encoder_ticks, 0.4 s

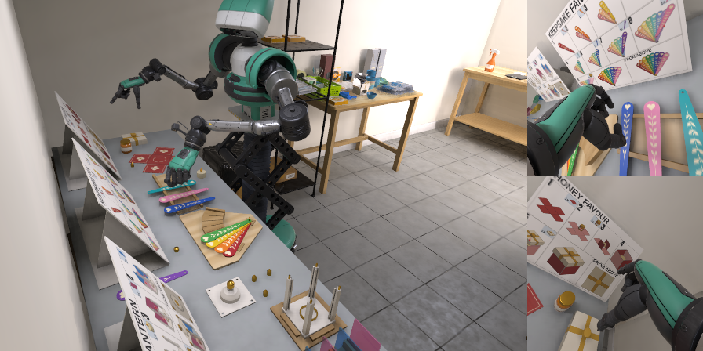R joints 13 41 -5 127 23 -74 27, 513 -269 208, 30 -3 -95, 95 0 30, 72, tips 15 -12 123, 15 106 124, 6 44 75, -10 40 67, -21 39 59. L joints 40 74 -56 124 28 -76 88, 448 323 95, 3 1 -100, -84 -54 -3, 20, tips 16 -22 106, 17 -71 108, 6 -43 74, -10 -40 66, -21 -39 60. Torso joints 281. Base. Camera 717 1381 747, -43 -76 -49, -88 47 6
2200,2511,1996,3497,2309,1205,2351,72,15,-12,123,15,106,124,6,44,75,-10,40,67,-21,39,59,2505,2895,1407,3462,2372,1179,3048,20,16,-22,106,17,-71,108,6,-43,74,-10,-40,66,-21,-39,60,281,0,0,2048

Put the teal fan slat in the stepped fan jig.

2198,2510,1996,3496,2308,1207,2351,72,15,-12,123,16,106,124,6,43,75,-10,40,67,-21,39,59,2533,2611,1384,3350,2300,801,3336,20,17,-22,107,17,-71,108,6,-44,74,-10,-40,65,-21,-39,60,282,0,0,2048
